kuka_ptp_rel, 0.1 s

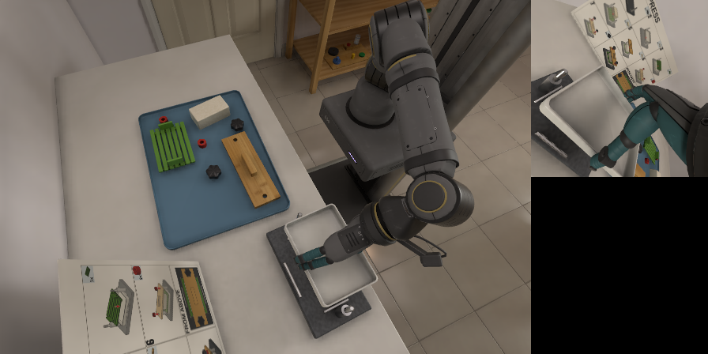R joints -28 36 43 73 116 -78 -110, 434 361 152, 1 -24 -97, 100 4 0, 81, tips 13 -20 98, 18 97 99, 4 97 101. Torso joints 505. Base. Camera 598 447 674, -19 -45 -87, -92 38 1

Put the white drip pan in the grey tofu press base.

; hold
